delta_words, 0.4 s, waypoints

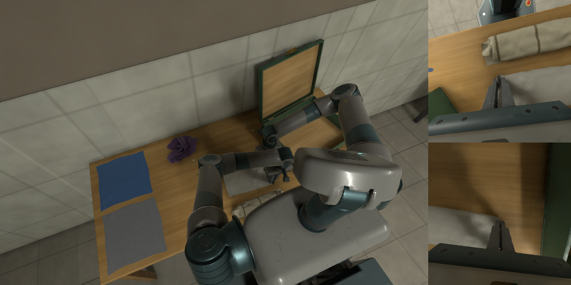R 245 1149 583, 4 99 -13, 96 0 28, 3. L 267 1153 489, -5 100 -2, -96 -5 -28, 10. Base. Camera 1168, -3 84 54, 100 4 0

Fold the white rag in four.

R right 0 open 1 L left 6 down 2 near 2 tipleft 1 close 8 B500500500
